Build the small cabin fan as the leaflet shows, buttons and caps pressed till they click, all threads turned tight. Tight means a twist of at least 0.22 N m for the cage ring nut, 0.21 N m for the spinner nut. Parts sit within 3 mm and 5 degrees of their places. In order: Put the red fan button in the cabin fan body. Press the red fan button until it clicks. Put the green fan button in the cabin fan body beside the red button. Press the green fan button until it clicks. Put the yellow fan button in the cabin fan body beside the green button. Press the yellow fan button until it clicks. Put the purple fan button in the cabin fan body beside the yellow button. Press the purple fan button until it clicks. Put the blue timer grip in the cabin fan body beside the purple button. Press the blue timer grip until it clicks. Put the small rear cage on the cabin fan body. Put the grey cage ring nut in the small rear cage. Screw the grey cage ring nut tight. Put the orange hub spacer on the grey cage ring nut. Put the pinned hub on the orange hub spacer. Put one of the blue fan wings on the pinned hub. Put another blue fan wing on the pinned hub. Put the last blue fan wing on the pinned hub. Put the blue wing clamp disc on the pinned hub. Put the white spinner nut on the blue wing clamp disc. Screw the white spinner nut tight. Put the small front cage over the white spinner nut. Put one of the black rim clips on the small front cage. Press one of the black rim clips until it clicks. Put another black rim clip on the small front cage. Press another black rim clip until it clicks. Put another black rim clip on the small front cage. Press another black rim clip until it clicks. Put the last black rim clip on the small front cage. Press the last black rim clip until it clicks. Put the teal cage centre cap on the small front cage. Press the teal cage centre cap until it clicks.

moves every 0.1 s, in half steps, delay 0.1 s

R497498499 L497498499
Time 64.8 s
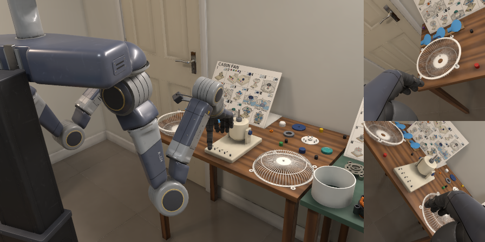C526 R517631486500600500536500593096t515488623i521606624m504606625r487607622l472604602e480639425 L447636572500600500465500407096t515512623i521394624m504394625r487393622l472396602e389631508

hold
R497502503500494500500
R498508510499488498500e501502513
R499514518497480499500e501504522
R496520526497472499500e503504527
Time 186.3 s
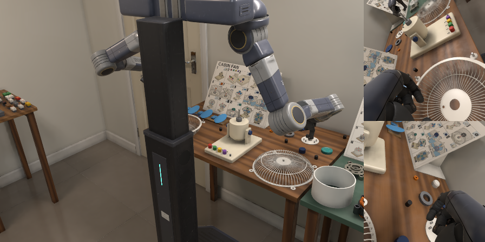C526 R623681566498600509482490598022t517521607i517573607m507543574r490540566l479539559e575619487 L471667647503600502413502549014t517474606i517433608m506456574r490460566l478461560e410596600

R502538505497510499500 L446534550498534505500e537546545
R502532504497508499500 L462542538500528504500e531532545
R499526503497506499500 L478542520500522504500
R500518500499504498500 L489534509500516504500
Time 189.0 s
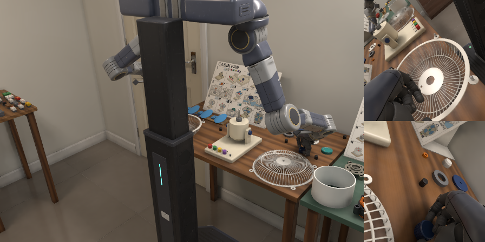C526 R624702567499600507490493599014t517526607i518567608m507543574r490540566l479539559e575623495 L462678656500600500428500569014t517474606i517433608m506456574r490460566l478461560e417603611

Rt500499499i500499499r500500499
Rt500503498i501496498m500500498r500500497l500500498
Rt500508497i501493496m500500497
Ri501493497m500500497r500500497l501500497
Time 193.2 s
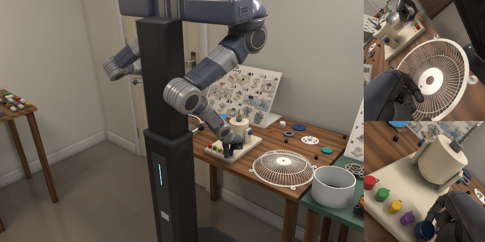C526 R542694558504600506556493582012t517528607i518564607m507545562r490542556l478542551e494593485 L461678655500600500428500569014t517474606i517433608m506456574r490460566l478461560e417603611

R502510499
hold
hold
hold
Rt500505498i501495499
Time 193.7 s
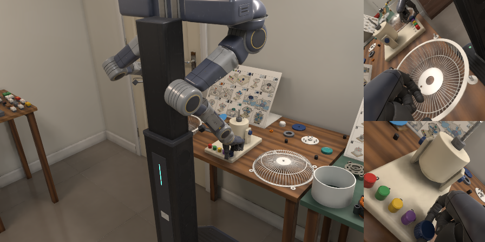C526 R542695558504600506556492582012t517528607i518564607m507545562r490542556l478542551e494594485 L461678655500600500428500569014t517474606i517433608m506456574r490460566l478461560e417603611

Rt500500499i500499500
Rt500498500i500501500
Rt500497500i500502499
Rt500496501i500503499
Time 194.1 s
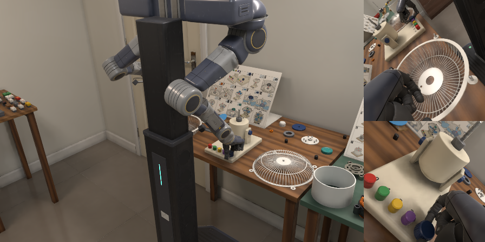C526 R542695558504600506556492582015t517526607i517566608m507545562r490542556l478542551e494594485 L461678655500600500428500569014t517474606i517433608m506456574r490460566l478461560e417603611

Rt499493500i499507500m500499503r500499502l500499501
Rt499495499m500499506r500498506l501498505
Rt499498499r500500505l500499503
Rm500500506r500499503l501498505
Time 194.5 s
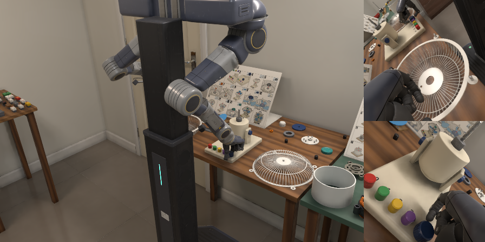C526 R542695558504600506556492582024t517520606i517573608m507544568r490541561l478540554e494594485 L461678655500600500428500569014t517474606i517433608m506456574r490460566l478461560e417603611

Rm500500505r500500502l500499504
R499494498m500499505r500500502
R501484497r500500502l500500502
R503478501r500500502
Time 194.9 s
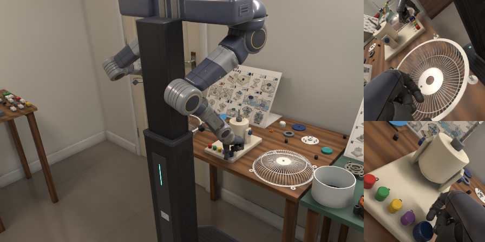C526 R542693558504600506556492582023t516520606i516573608m507543574r490541563l478539558e493592485 L461678655500600500428500569014t517474606i517433608m506456574r490460566l478461560e417603611

R505478507r500500502l501500501
R512486517r500500502
R519496529
R519504529
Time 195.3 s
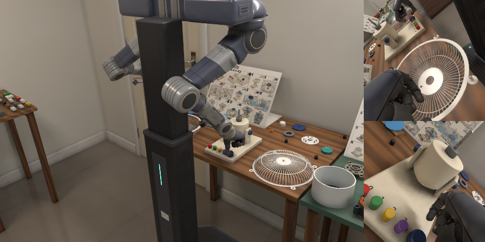C526 R544690562504600506556493582023t516520606i516573608m507543574r490540565l479539559e492593489 L461678655500600500428500569014t517474606i517433608m506456574r490460566l478461560e417603611

R508510514
R501514502
R501514497 L501498497
R501516497
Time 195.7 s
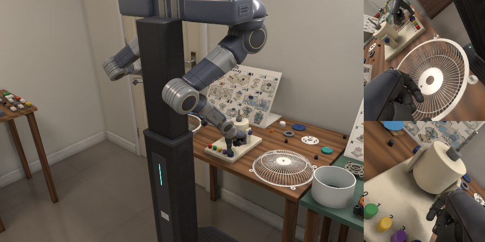C526 R545692564504600506556493582022t516521605i516573608m507543574r490540566l479539559e492595491 L461678655500600500428500569014t517474606i517433608m506456574r490460566l478461560e417603611

R502518499
R502520499t501499502
Rt502498502
Rt502498503
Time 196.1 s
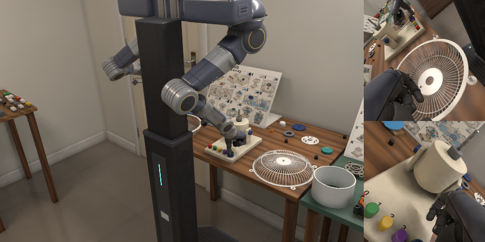C526 R545692563504600505556494582021t516522605i516573608m507543574r490540566l479539559e492595491 L461678655500600500428500569014t517474606i517433608m506456574r490460566l478461560e417603611

Rt502497503
hold
Lt500501501i500499502
Rt502497504 Lt501506509i499491511m500499511
Rt502496504 Lt502519517i500478517m499491532
Lt498531515i503468513m499462547
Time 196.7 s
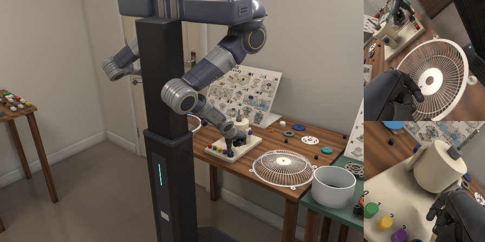C526 R545692563504600505556494582022t516521605i516573608m507543574r490540566l479539559e491595491 L461678655500600500428500569021t518478612i516426616m506457581r490460566l478461560e417603611

Lt498530507i505473504m501441537
Rt503496504 Li506486499m501449517
Lt499507499m501475503
Lt499503499i503499500m500490499
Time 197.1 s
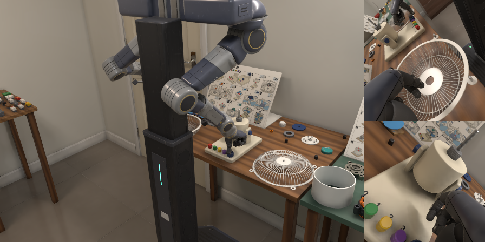C526 R545692564504600505556494582023t516520606i516573608m507543574r490540566l479539559e491595492 L461678655500600500428500569096t516510624i523394624m506397626r490460566l478461560e417603611

hold
Rt502497505
hold
hold
R499508498
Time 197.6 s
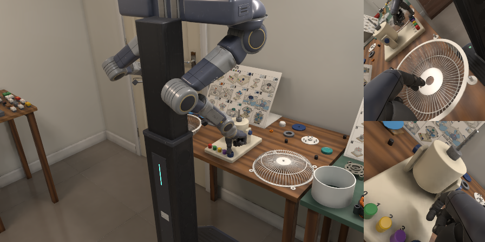C526 R545691564504600505556494582023t516520606i516573608m507543574r490540566l479539559e491595492 L461678655500600500428500569096t516512623i524394624m506393625r490460566l478461560e417603611

R499494498
R499484498
R498478496
R499482498t499501497
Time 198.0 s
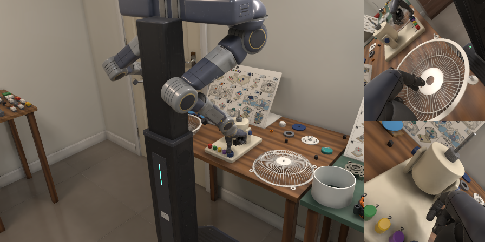C526 R545689564504600506556493582025t518518610i516573608m507543574r490540566l479539559e491593490 L461678656500600500428500569096t516512623i524394624m506393625r490460566l478461560e417603611

Rt498502496
hold
hold
hold
